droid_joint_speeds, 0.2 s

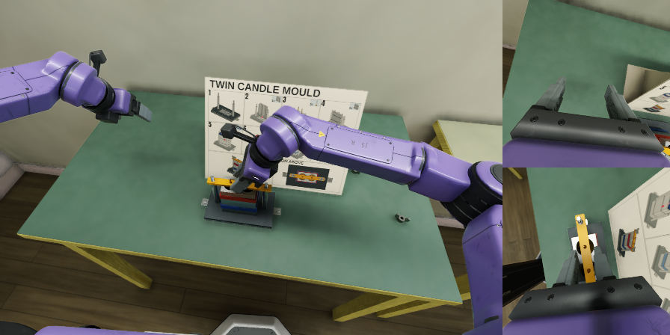R joints 80 28 96 104 64 78 -32, 455 56 987, 4 45 -89, 100 -9 0, 30. L joints 140 58 32 102 80 53 20, 606 350 1055, 53 -3 -85, -6 -100 0, 74. Torso joints 787. Base. Camera 124 4 1494, 59 4 -80, 6 -100 0

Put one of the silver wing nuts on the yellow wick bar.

[0.07, 0.05, 0.04, 0.05, 0.05, 0.07, -0.02, 0.68, 0.00, 0.00, 0.00, 0.00, 0.00, 0.00, 0.00, 0.21, 0.000, 0.000, 0.000, 0.00]
